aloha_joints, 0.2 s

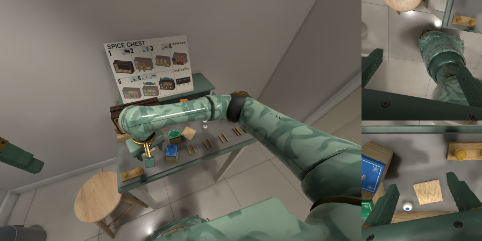R joints 81 9 -86 105 106 -115 114, 398 32 910, 11 3 -99, -31 95 -1, 71. L joints 146 70 -109 136 161 -119 107, 307 275 1125, 0 0 -100, 0 -100 0, 110. Torso joints 311. Base. Head -16 48. Camera 152 -21 1345, 64 -18 -74, -27 -96 0
[2.550, 1.214, -1.894, 2.381, 2.811, -2.084, 1.864, 1.00, 1.410, 0.159, -1.504, 1.831, 1.844, -2.013, 1.996, 0.65, 0.311, 0.000, 0.000, 0.000, -0.274, 0.840]

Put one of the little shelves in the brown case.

[2.550, 1.213, -1.894, 2.381, 2.810, -2.084, 1.864, 1.00, 1.409, 0.156, -1.499, 1.812, 1.844, -2.012, 1.978, 0.65, 0.311, 0.000, 0.000, 0.000, -0.271, 0.840]
